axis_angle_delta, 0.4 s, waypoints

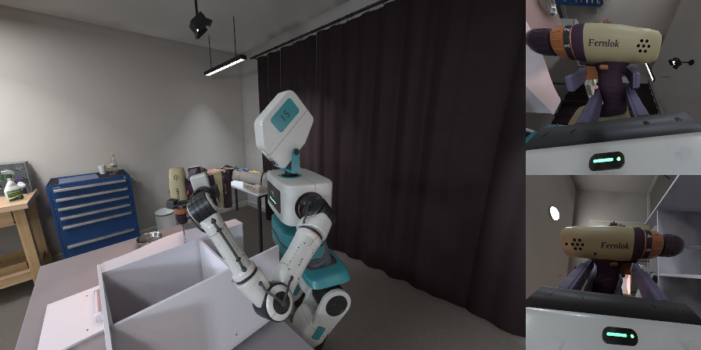R 459 127 489, 0 100 0, -10 0 -99, 90. L 422 83 506, 0 -100 -1, 19 -1 98, 47. Base. Camera 382 884 703, -21 -95 -22, -97 22 -3

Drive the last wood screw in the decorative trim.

right position: -0.1 -0.1 -0.5; rotation: 0.83 -0.52 0.22 0.6
left position: 0.0 -0.1 -0.2; rotation: -0.28 -0.96 0.01 0.4; gripper: 3.7
base: 0.0 0.0 0.0
